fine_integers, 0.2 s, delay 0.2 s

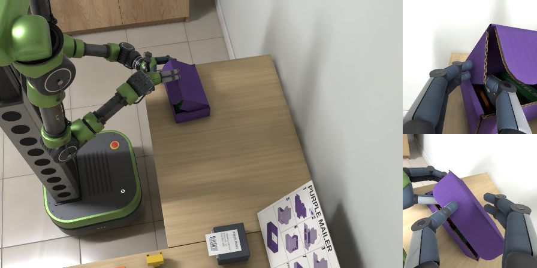R 457 29 941, 78 38 -49, 62 -51 60, 47, tips 0 -31 145, 12 33 147, -12 33 146. L 500 118 865, 97 -23 2, -23 -97 0, 0, tips 0 12 144, 12 -3 145, -12 -4 145. Base. Camera 285 -1038 2434, 13 46 -88, 97 -24 2
45736,2931,94121,21300,14688,15011,4715,0,-3101,14477,1151,3305,14663,-1151,3343,14640,49965,11791,86540,20832,-2428,21151,0,0,1178,14423,1151,-307,14454,-1152,-401,14542,0,0,0

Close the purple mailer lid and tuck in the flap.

45879,2837,93412,21170,14630,15052,5449,0,-3878,14526,1151,3315,14657,-1152,3310,14636,49983,11793,86691,20810,-2422,21129,0,0,-441,13673,1152,669,13954,-1151,754,13990,7,-1,-1
